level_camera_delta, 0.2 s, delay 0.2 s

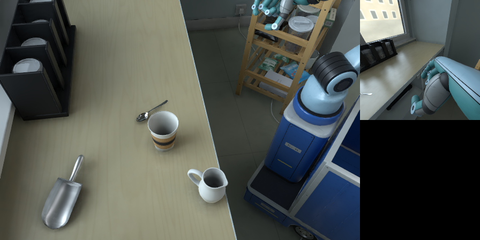R 271 656 915, -57 78 -26, -47 -5 88, 34, tips 19 19 137, 19 90 132, 7 52 88, -12 48 79, -25 47 71. Camera 873, 1 79 61, 100 -1 0

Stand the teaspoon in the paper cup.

R419527457523498477488t501512491i502491495m500500498r500500498l500500498
